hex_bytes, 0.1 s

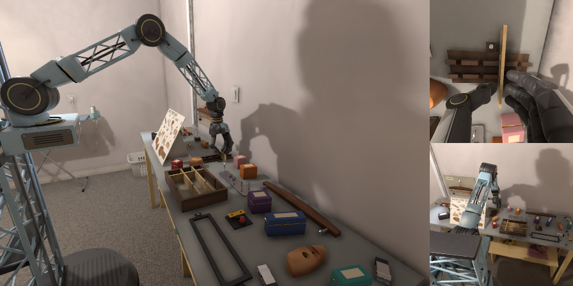R 34 406 1142, 11 99 4, 91 -12 41, 15, tips 0 -21 176, 30 19 178, 0 18 179, -30 19 178. Camera 463, 0 30 95, 100 2 0

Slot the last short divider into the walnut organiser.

8057FD804800800800F6180081F8008007E18018007E37FA8007E7800
